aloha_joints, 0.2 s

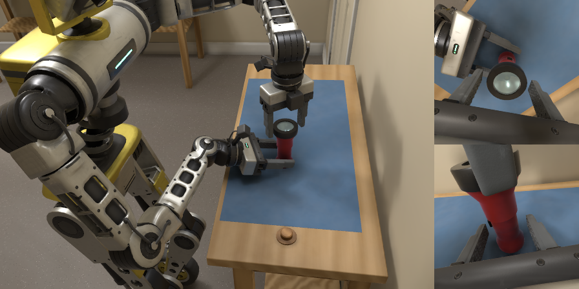R joints 29 9 -82 98 -41 -59 -103, 422 125 30, 87 42 -26, 44 -90 0, 62. L joints 93 37 -97 106 91 -84 -162, 421 123 120, 0 0 -100, 77 63 0, 75. Torso joints 433. Base. Camera 519 -628 725, -26 71 -65, 96 27 -8
[1.615, 0.641, -1.686, 1.852, 1.581, -1.474, -2.820, 0.68, 0.500, 0.153, -1.434, 1.707, -0.711, -1.032, -1.797, 0.57, 0.433, 0.000, 0.000, 0.000]

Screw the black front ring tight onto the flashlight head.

[1.632, 0.642, -1.672, 1.855, 1.599, -1.493, -2.820, 0.68, 0.494, 0.167, -1.438, 1.747, -0.708, -1.052, -1.812, 0.57, 0.433, 0.000, 0.000, 0.000]
